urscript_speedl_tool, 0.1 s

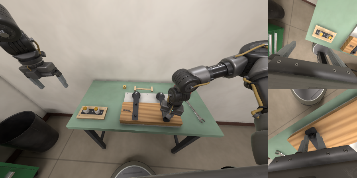R 209 519 282, 0 100 0, -94 0 34, 27. L -416 311 342, 0 100 0, 100 0 7, 110. Base. Camera 1456, 0 70 71, 100 0 0

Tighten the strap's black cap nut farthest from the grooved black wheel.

speedl(in_tool([-0.004, 0.002, 0.002, 0.00, 0.01, -2.19]), a=5) # right
rq_move(192) # right
speedl(in_tool([0.000, 0.000, 0.000, 0.00, 0.00, 0.00]), a=5) # left
rq_move(0) # left
set_base([0.000, 0.000, 0.00])
